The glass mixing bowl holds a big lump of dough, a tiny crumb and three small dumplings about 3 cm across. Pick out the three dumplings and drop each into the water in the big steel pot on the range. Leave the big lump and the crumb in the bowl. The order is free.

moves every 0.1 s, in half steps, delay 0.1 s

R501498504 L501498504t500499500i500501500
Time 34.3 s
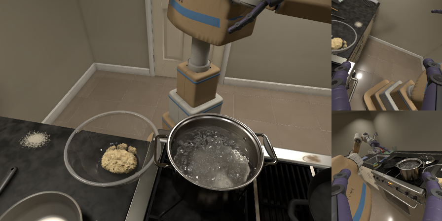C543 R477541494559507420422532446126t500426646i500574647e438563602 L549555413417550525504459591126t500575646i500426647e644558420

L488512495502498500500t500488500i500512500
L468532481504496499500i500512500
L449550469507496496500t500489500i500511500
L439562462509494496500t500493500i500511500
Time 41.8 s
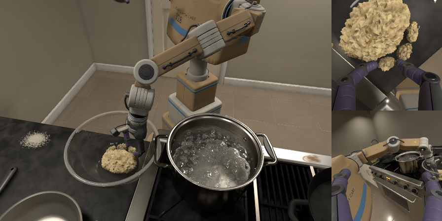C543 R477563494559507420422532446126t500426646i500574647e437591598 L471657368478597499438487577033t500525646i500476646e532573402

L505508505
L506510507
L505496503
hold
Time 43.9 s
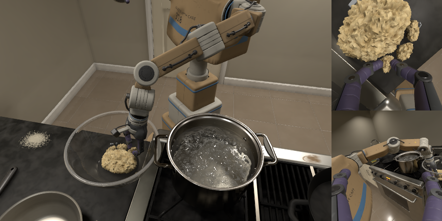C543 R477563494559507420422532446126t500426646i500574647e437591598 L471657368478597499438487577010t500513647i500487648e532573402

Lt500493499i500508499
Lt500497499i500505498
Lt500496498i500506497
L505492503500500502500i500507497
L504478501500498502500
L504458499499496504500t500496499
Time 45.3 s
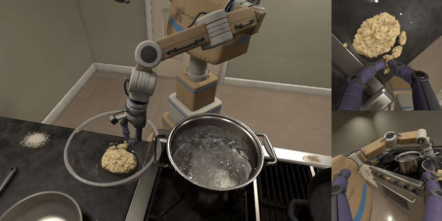C543 R477563494559507420422532446126t500426646i500574647e437591598 L471642367473596497436484575003t500509647i500490647e536564400

L520428497496490509500
L530406495495488514500
L535400493494486516500
L547404488494484516500
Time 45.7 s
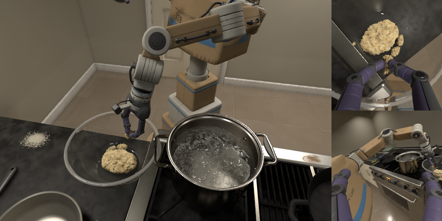C543 R477563494559507420422532446126t500426646i500574647e437591598 L474627365466594491432482571002t500509647i500490647e551553394

L561416481494484518500
L578434474494482518500
L591456469494482516500
L600476464494484516500
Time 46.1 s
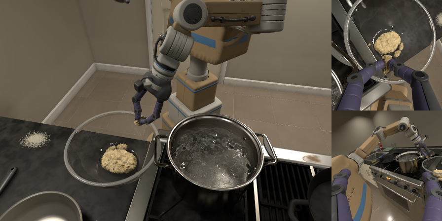C543 R477563494559507420422532445126t500426646i500574647e437591598 L486612361457588483427476564002t500509647i500491647e568549390

L603492466496486516500
L602500464496486516500
L600504464495486514500
L599508467495488514500
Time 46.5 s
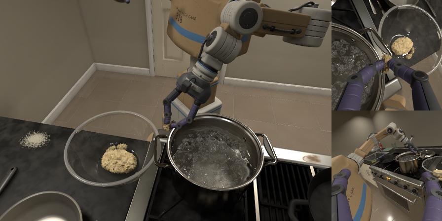C543 R477563494559507420422532446126t500426646i500574647e437591598 L508609352448581473423469556002t500509647i500491647e595558387

L601516466495488514500
L593532468495488512500
L580548472496490507500
L561548479497494505500
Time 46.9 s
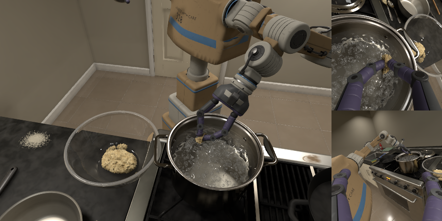C543 R477563494559507420422532446126t500426646i500574647e437591598 L531615344443574464421463549002t500509647i500491647e618579394

L542538485499496504500i500504499
L523522494499496502500t500501499i500500499
L508504500t500507499i500494499
Lt500512499i500489499
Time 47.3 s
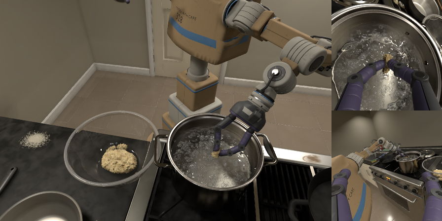C543 R477563494559507420422532446126t500426646i500574647e437591598 L539622340442572462421461547003t500509647i500490647e622584397

Li500489500
Li500493500
hold
L501496504
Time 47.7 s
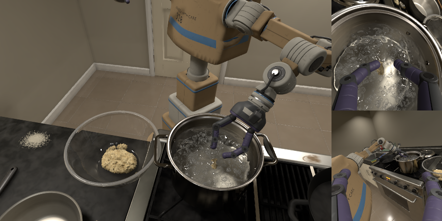C543 R477563494559507420422532446126t500426646i500574647e437591598 L539622340442572462421461547025t500521646i500480647e622584397

hold
hold
hold
hold
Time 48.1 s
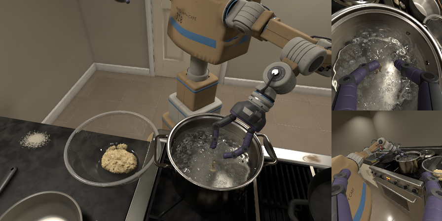C543 R477563494559507420422532446126t500426646i500574647e437591598 L539622340442572462421461547026t500521646i500479646e622584397

L499496502
L497496503
hold
hold
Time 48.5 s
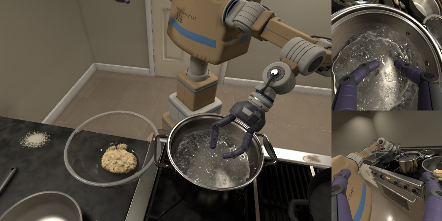C543 R477563494559507420422532446126t500426646i500574647e437591598 L539622340442572462421461547026t500521646i500479646e622584397

hold
L481472513502502500500t500504500i500496500
L456448521503502497500
L434442531507502494500
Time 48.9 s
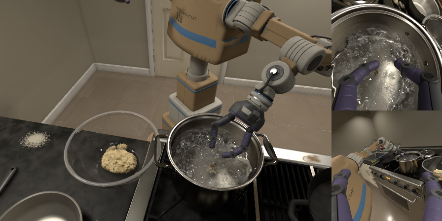C543 R477563494559507420422532446126t500426646i500574647e437591598 L537620341442572462421461548027t500522646i500479646e621583396

L418446535509502494500
L410462537509502494500e428420475
L405476540508504492500
L405484540508504492500
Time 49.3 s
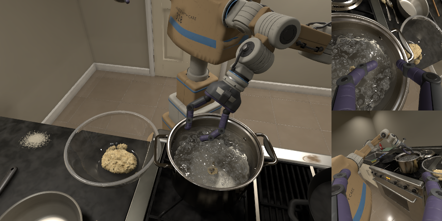C543 R477563494559507420422532446126t500426646i500574647e437591598 L517610349445577468420462546033t500525646i500475647e602563388

L401492541511504493500
L403492541511504493500
L403492541511504493500
L401496541511504493500
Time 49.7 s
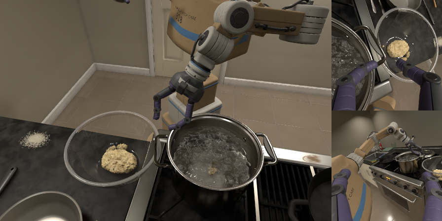C543 R477563494559507420422532446126t500426646i500574647e437591598 L498609356449583475419464546033t500525646i500475647e586554387

L403504541511504493500
L406520538512504491500
L416540534512504491500
L435562527512504491500
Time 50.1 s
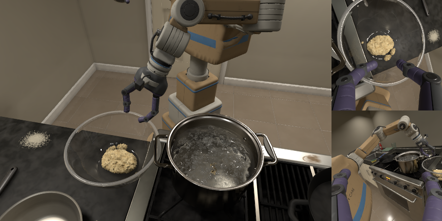C543 R477563494559507420422532446126t500426646i500574647e437591598 L474612365456588486417466545034t500525646i500475647e555550393

L453582520512504491500
L468596512512504491500
L479596507513504493500
L487592507511504493500
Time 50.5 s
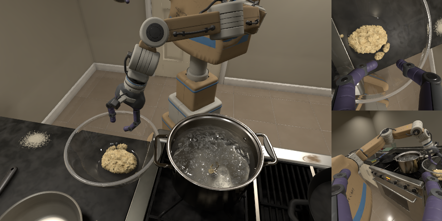C543 R477563494559507420422532446126t500426646i500574647e437591598 L464629369462592495416468544034t500525646i500475647e541558398

L495586505509504494500
L499572504507502494500
L503554503503500497500
L505526503502500500500
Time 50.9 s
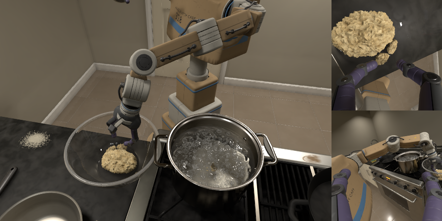C543 R477563494559507420422532446126t500426646i500574647e437591598 L462649370468595504415469544034t500525646i500475647e529574404

L506506500500500500500
hold
hold
hold
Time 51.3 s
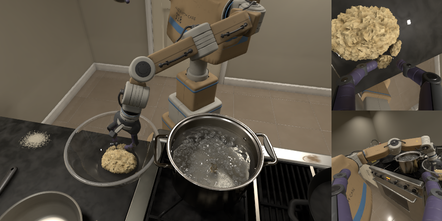C543 R477563494559507420422532446126t500426646i500574647e437591598 L462652370468595504415469544034t500525646i500475647e528575405

hold
L509498504
L511498503
hold
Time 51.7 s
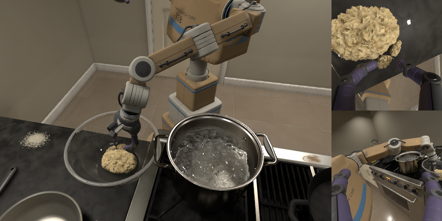C543 R477563494559507420422532446126t500426646i500574647e437591598 L462652370468595504415469544034t500525646i500475647e529575404

hold
hold
L505498503
L503502505
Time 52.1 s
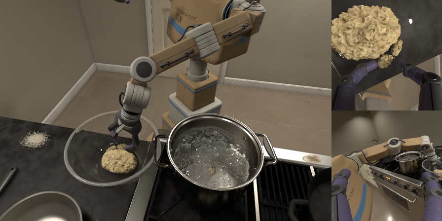C543 R477563494559507420422532446126t500426646i500574647e437591598 L462652370468595504415469544034t500525646i500475647e529574404

L503508505
L503508505
L503508505
L503508505
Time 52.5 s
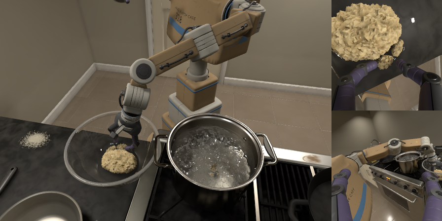C543 R477563494559507420422532446126t500426646i500574647e437591598 L462654370468595504415469544034t500525646i500475647e529576405

L504508507
L506508507
L506508507
L506508507
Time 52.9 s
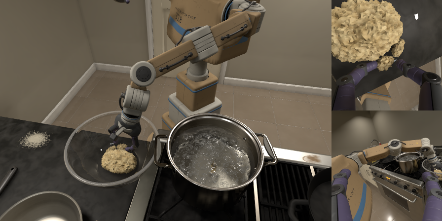C543 R477563494559507420422532446126t500426646i500574647e437591598 L462656371468595504415469544034t500525646i500475647e529577404

L505508505
L505510505
L505494503
Li500497502
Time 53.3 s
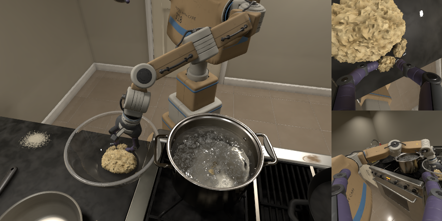C543 R477563494559507420422532446126t500426646i500574647e437591598 L462657371468595504415469544031t500525646i500478645e529578405

hold
hold
hold
hold
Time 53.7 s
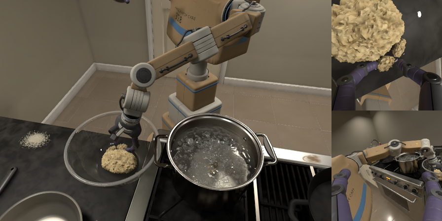C543 R477563494559507420422532446126t500426646i500574647e437591598 L462657371468595504415469544033t500525646i500476647e529577404

L505498503t500496500i500505500
hold
Lt500496500i500506500
Lt500496501i500506500
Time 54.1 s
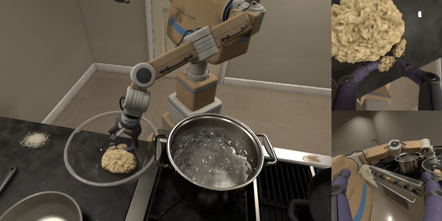C543 R477563494559507420422532446126t500426646i500574647e437591598 L462657371468595504415469544027t500522646i500479647e529578405

Lt500496501i500506500
Lt500495500i500506500
Lt500494499i500506499
Lt500493499i500507499
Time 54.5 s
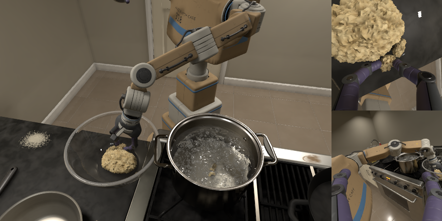C543 R477563494559507420422532446126t500426646i500574647e437591598 L462657371468595504415469544017t500518647i500484647e529577405

Li500507499
Lt500494500
Lt500494500i500507499
Lt500493499i500507499
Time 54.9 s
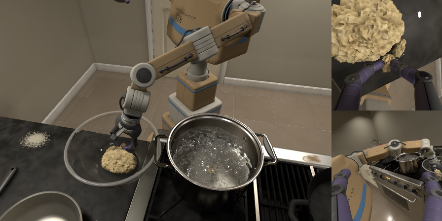C543 R477563494559507420422532446126t500426646i500574647e437591598 L462657371468595504415469544010t500514647i500487648e529577405

Lt500495499i500505499
Lt500496498i500506498
L505490503
L505476503498500500500
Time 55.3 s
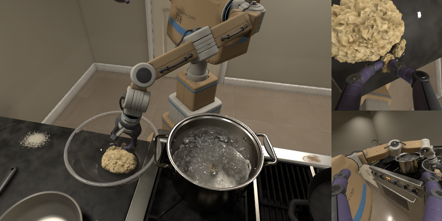C543 R477563494559507420422532446126t500426646i500574647e437591598 L462657371468595504415469544006t500511647i500488648e529577405

L506460500497498503500
L507446496497498503500
L508442498499500502500
L506450499499500502500
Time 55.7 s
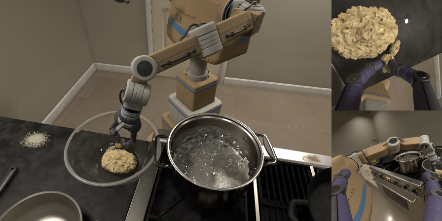C543 R477563494559507420422532446126t500426646i500574647e437591598 L462648370466594502416469544005t500510646i500489648e532570402

L504466501498498500500t500497499
L504484501
hold
hold
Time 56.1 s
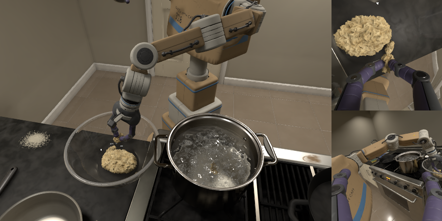C543 R477563494559507420422532446126t500426646i500574647e437591598 L462642370466594501416469543005t500510646i500489648e533567402

L511466501497500505500
L518432499492498508500
L528412497490496509500
L534406496490496509500
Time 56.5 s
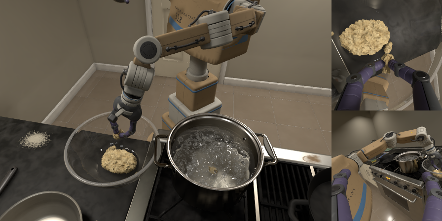C543 R477563494559507420422532446126t500426646i500574647e437591598 L463635369463593497416467544004t500510646i500489648e539562398

L545408491488496509500
L558414485486494512500
L575434479488494511500
L590452473488496511500
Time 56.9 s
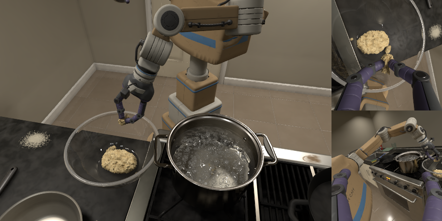C543 R477563494559507420422532445126t500426646i500574647e437591598 L474613366455588485417465544004t500510646i500489648e562551391

L596476472490496509500
L602490470489496507500
L602498470489496507500
L600502471492496508500
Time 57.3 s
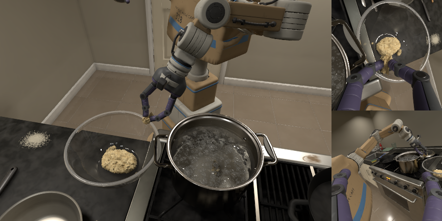C543 R477563494559507420422532446126t500426646i500574647e437591598 L493609360450583477418463544004t500510646i500489648e581553387

L600504471491496506500
L601504468491496506500
L600508471491498506500
L598516471489498507500
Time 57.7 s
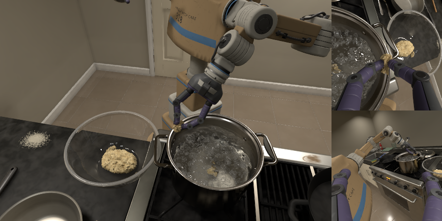C543 R477563494559507420422532446126t500426646i500574647e437591598 L518610352445577469420461545004t500510646i500490648e608569389

L588534474491496506500
L579548476493496506500
L561546481495498503500
L541536490496498501500e526542522
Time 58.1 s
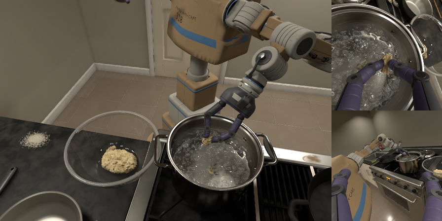C543 R477563494559507420422532446126t500426646i500574647e437591598 L534617346442573464421460546004t500510646i500490648e620581395

L520518497498498500500t500501500i500501499
L506502500t500507500i500494499
Lt500511500i500490499
Li500490499
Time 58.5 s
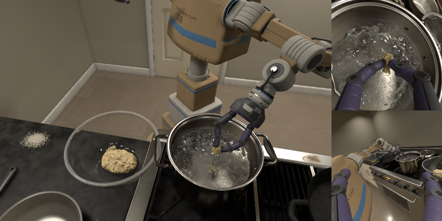C543 R477563494559507420422532446126t500426646i500574647e437591598 L540622344442572462421460546007t500512647i500489647e624587398

hold
Li500497500
hold
hold
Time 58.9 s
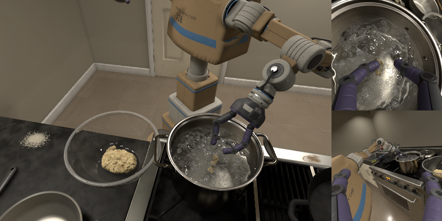C543 R477563494559507420422532446126t500426646i500574647e437591598 L540622344442572462421460545025t500521646i500479646e624587398

hold
hold
hold
L497496503
